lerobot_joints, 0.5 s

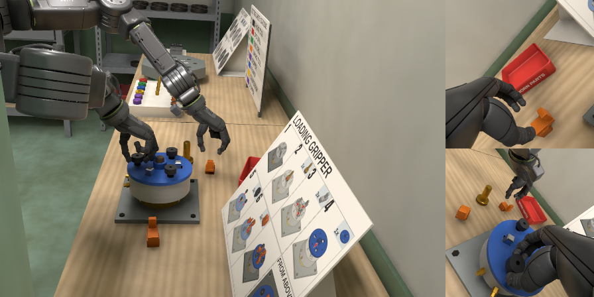R joints 93 25 -110 121 45 -69 93, 441 3 980, -4 0 -100, 95 30 -3, 24, tips 13 21 104, 20 58 105, 5 58 105, -8 34 56, -18 33 50. L joints 94 33 -121 86 55 -40 69, 624 156 933, 1 2 -100, -99 15 0, 32, tips 13 -17 104, 20 -62 105, 5 -61 105, -8 -34 56, -18 -32 50. Torso joints 788. Base. Camera 538 -916 1447, 10 90 -43, 99 -7 7
{"right_j1.pos": 93.0, "right_j2.pos": 25.0, "right_j3.pos": -110.4, "right_j4.pos": 121.3, "right_j5.pos": 45.0, "right_j6.pos": -69.4, "right_j7.pos": 92.6, "right_grip.pos": 30, "right_thumb_x.pos": 12.6, "right_thumb_y.pos": 20.9, "right_thumb_z.pos": 104.4, "right_index_x.pos": 19.9, "right_index_y.pos": 58.4, "right_index_z.pos": 105.3, "right_middle_x.pos": 4.9, "right_middle_y.pos": 57.5, "right_middle_z.pos": 105.1, "right_ring_x.pos": -8.2, "right_ring_y.pos": 33.5, "right_ring_z.pos": 55.6, "right_little_x.pos": -17.6, "right_little_y.pos": 32.9, "right_little_z.pos": 49.5, "left_j1.pos": 93.7, "left_j2.pos": 33.5, "left_j3.pos": -121.4, "left_j4.pos": 86.3, "left_j5.pos": 54.7, "left_j6.pos": -39.7, "left_j7.pos": 68.7, "left_grip.pos": 40, "left_thumb_x.pos": 12.9, "left_thumb_y.pos": -16.6, "left_thumb_z.pos": 104.4, "left_index_x.pos": 20.0, "left_index_y.pos": -61.9, "left_index_z.pos": 104.8, "left_middle_x.pos": 5.2, "left_middle_y.pos": -61.4, "left_middle_z.pos": 105.3, "left_ring_x.pos": -8.3, "left_ring_y.pos": -34.1, "left_ring_z.pos": 55.6, "left_little_x.pos": -17.6, "left_little_y.pos": -32.4, "left_little_z.pos": 49.8, "t1.pos": 787.9, "forward.pos": 0.0, "left.pos": 0.0, "turn_left.pos": 0.0}

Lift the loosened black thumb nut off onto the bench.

{"right_j1.pos": 99.1, "right_j2.pos": 27.5, "right_j3.pos": -118.0, "right_j4.pos": 121.4, "right_j5.pos": 44.0, "right_j6.pos": -51.0, "right_j7.pos": 79.4, "right_grip.pos": 8, "right_thumb_x.pos": 13.7, "right_thumb_y.pos": 32.7, "right_thumb_z.pos": 101.6, "right_index_x.pos": 18.9, "right_index_y.pos": 52.3, "right_index_z.pos": 104.3, "right_middle_x.pos": 5.0, "right_middle_y.pos": 52.3, "right_middle_z.pos": 103.4, "right_ring_x.pos": -8.2, "right_ring_y.pos": 33.6, "right_ring_z.pos": 52.8, "right_little_x.pos": -17.6, "right_little_y.pos": 32.9, "right_little_z.pos": 47.7, "left_j1.pos": 93.5, "left_j2.pos": 33.4, "left_j3.pos": -121.4, "left_j4.pos": 86.1, "left_j5.pos": 54.6, "left_j6.pos": -39.5, "left_j7.pos": 68.7, "left_grip.pos": 40, "left_thumb_x.pos": 12.8, "left_thumb_y.pos": -16.6, "left_thumb_z.pos": 104.4, "left_index_x.pos": 20.0, "left_index_y.pos": -62.0, "left_index_z.pos": 104.8, "left_middle_x.pos": 5.2, "left_middle_y.pos": -61.4, "left_middle_z.pos": 105.3, "left_ring_x.pos": -8.3, "left_ring_y.pos": -34.1, "left_ring_z.pos": 55.8, "left_little_x.pos": -17.3, "left_little_y.pos": -32.4, "left_little_z.pos": 49.7, "t1.pos": 789.6, "forward.pos": 0.1, "left.pos": 0.0, "turn_left.pos": 0.0}
